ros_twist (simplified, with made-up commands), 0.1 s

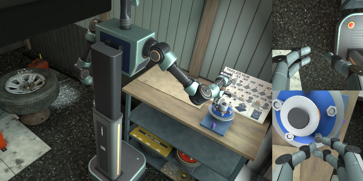R 411 -547 1003, 0 0 -100, -98 -21 0, 0, tips 0 -11 144, 12 15 146, -12 -3 139. L 103 329 660, -2 12 -99, -8 -99 -12, 30, tips 0 24 145, 12 -23 147, -12 -23 147. Base. Camera -905 -781 2028, 64 45 -62, 61 -79 6

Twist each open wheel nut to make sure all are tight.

right_twist: {linear: {x: 0.000, y: 0.000, z: 0.000}, angular: {x: 0.00, y: 0.00, z: 0.00}}
right_gripper: {position: 0.009}
right_thumb: {thumb_x: 0.000, thumb_y: 0.000, thumb_z: 0.000}
right_index: {index_x: 0.000, index_y: 0.000, index_z: 0.000}
right_middle: {middle_x: 0.000, middle_y: 0.024, middle_z: 0.014}
left_twist: {linear: {x: 0.002, y: 0.003, z: -0.002}, angular: {x: 0.00, y: 0.00, z: 0.00}}
left_gripper: {position: 0.030}
left_thumb: {thumb_x: 0.000, thumb_y: 0.000, thumb_z: 0.000}
left_index: {index_x: 0.000, index_y: 0.000, index_z: 0.000}
left_middle: {middle_x: 0.000, middle_y: 0.000, middle_z: 0.000}
cmd_vel: {linear: {x: 0.000, y: 0.002}, angular: {z: 0.01}}
